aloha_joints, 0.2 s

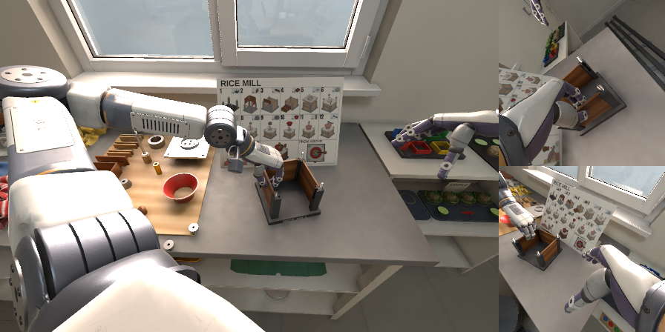R joints 79 4 -39 46 84 -92 -19, 640 21 220, -39 19 -90, 45 89 0, 96, tips 15 -12 123, 21 106 124, 4 106 125, -13 107 122, -28 104 102. L joints -31 99 18 128 83 -35 6, 440 288 90, 4 -2 -100, -78 62 -5, 1, tips 15 -40 124, 23 -56 124, 6 -55 125, -10 -43 56, -22 -42 51. Torso joints 674. Base. Camera 111 56 540, 53 49 -69, 68 -74 0
[-0.540, 1.726, 0.312, 2.235, 1.449, -0.617, 0.111, 0.01, 0.015, -0.040, 0.124, 0.023, -0.056, 0.124, 0.006, -0.055, 0.125, -0.010, -0.043, 0.056, -0.022, -0.042, 0.051, 1.376, 0.072, -0.688, 0.801, 1.459, -1.612, -0.329, 1.00, 0.015, -0.012, 0.123, 0.021, 0.106, 0.124, 0.004, 0.106, 0.125, -0.013, 0.107, 0.122, -0.028, 0.104, 0.102, 0.674, 0.000, 0.000, 0.000]

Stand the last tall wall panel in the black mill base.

[-0.550, 1.730, 0.308, 2.230, 1.442, -0.604, 0.111, 0.00, 0.015, -0.056, 0.117, 0.022, -0.049, 0.121, 0.005, -0.045, 0.119, -0.010, -0.043, 0.056, -0.021, -0.042, 0.051, 1.377, 0.071, -0.689, 0.799, 1.459, -1.612, -0.330, 1.00, 0.015, -0.012, 0.123, 0.021, 0.106, 0.124, 0.004, 0.106, 0.125, -0.013, 0.107, 0.122, -0.028, 0.104, 0.102, 0.674, 0.000, 0.000, 0.000]
